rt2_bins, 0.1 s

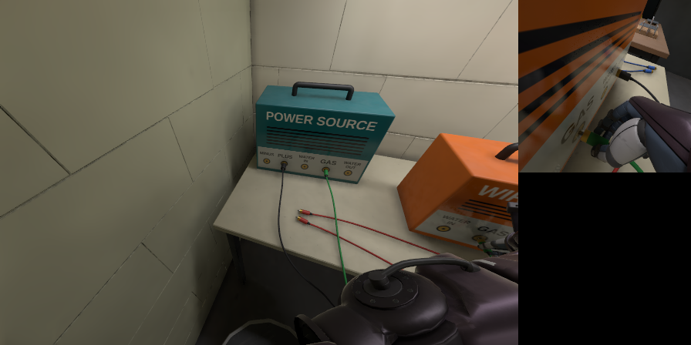R 6 -719 865, 39 -18 -90, -71 -68 -17, 10, tips 12 27 105, 21 49 106, 5 49 105, -9 36 47, -19 36 42. Base. Head -28 43. Camera 121 -42 1360, 65 -34 -68, -46 -89 0

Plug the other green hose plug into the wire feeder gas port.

0 128 128 128 128 128 128 255 128 128 128 128 128 128 128 128 128 128 128 128 128 128 128 128 128 128 128 128
